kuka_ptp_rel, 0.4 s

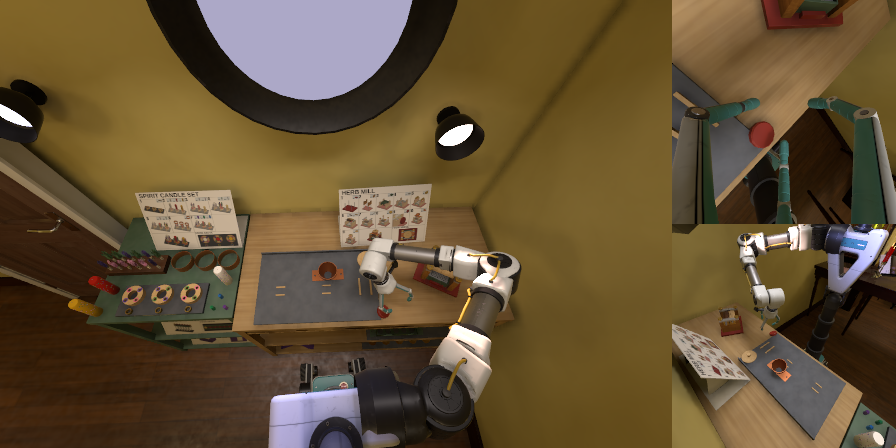R joints 77 48 -106 108 -110 95 47, 361 -284 93, -14 -41 -90, -93 -26 26, 83, tips 0 -48 200, 41 24 199, -42 24 200. Torso joints 526. Base. Camera 46 -15 1188, 54 -4 -84, -8 -100 0

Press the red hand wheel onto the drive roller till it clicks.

PTP_REL {A1 -2.30, A2 -4.97, A3 -2.31, A4 -2.54, A5 -0.81, A6 -0.18, A7 3.82}
GRIP(83.8)
